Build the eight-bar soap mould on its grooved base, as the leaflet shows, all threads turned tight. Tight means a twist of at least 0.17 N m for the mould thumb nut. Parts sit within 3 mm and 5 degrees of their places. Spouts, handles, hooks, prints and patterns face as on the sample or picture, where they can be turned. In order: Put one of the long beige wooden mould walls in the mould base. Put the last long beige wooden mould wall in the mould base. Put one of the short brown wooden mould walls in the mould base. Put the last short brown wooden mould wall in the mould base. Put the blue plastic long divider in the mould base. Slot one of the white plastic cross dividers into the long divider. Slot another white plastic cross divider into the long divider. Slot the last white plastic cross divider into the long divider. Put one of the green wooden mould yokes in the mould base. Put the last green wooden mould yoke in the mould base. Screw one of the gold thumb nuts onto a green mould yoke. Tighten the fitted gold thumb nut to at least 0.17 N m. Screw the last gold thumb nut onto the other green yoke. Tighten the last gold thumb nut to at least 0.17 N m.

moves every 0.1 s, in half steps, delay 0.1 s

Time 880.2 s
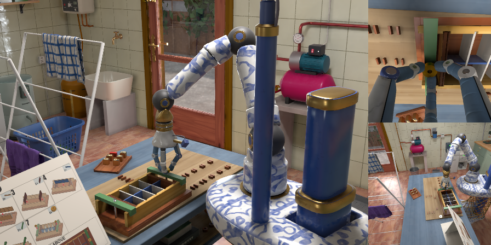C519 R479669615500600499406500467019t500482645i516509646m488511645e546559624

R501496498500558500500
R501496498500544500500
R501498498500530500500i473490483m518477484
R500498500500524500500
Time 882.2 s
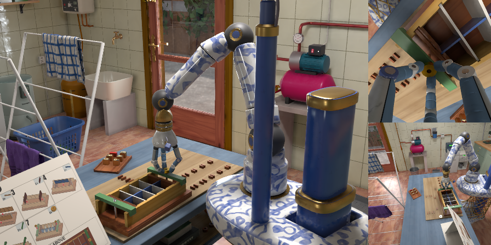C519 R479669615501600499405501532019t500481645i516508645m488510645e543555616

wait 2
Rt500512495i486496494m511488492
Rt500501500i499500500m501500500
Rt500499500i501501500m499500500
Rt500498500i501501500m497499500
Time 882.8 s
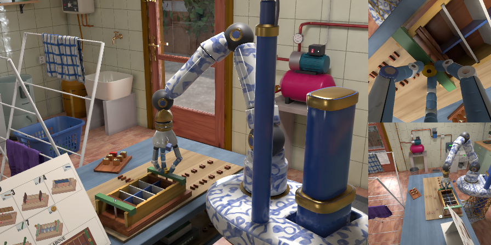C519 R480669615501600499405501532022t500480646i517508646m488512645e543555616

Rt500498500m497499500
hold
Ri500501500m498499500
Ri500501499
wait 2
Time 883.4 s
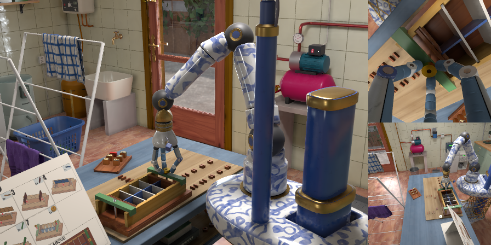C519 R480669615501600499405501533026t500477646i518509645m484511645e543555616

Rt500501499m501500500
hold
hold
Rt500501500
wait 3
R500496500t500499500i501501501m499501500
R500492500m498501500
R498482499t500498500i502501500
R497472498500498500500
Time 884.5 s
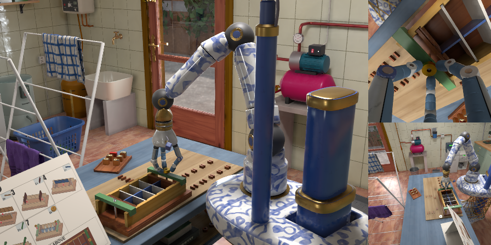C519 R479668615500600499405501533027t500477646i519510646m484512646e543555616

R491464492500494500500t500498500i503502500m496501500
R477464487499486502500t500498501i503502501m495501501
R460470478499476502500t500498501m495501501
R443478470499468502500i502502501
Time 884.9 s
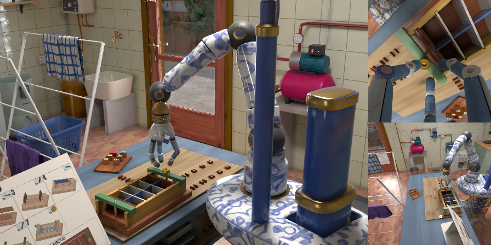C519 R476661613500600498403500526033t500475646i522512646m480513646e545553613

R425490458498458503500t500499500
R413502451500450504500m499500500e432542540
R404510446500446504500
R402512445499446506500
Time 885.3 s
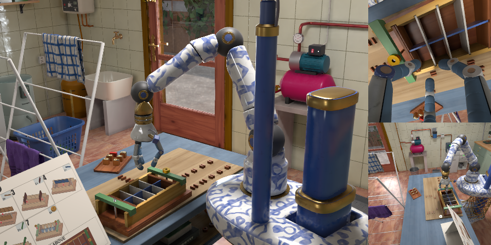C519 R460659604499600498400499494037t500474646i523513647m478513646e535559618

R402512445499446506500
R404510446501444507500
R404510446501444507500
R402510445501446507500
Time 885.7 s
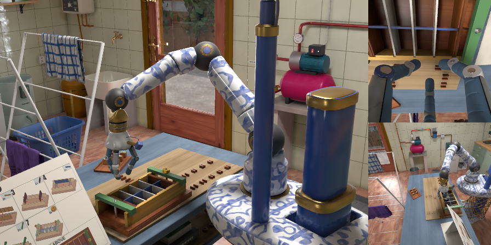C519 R440662593497600496411496456037t500474646i523513647m477513646e516571621

R404512446502446508500e421566477
R409516449502448508500
R423524457501456507500
R437534465502464505500
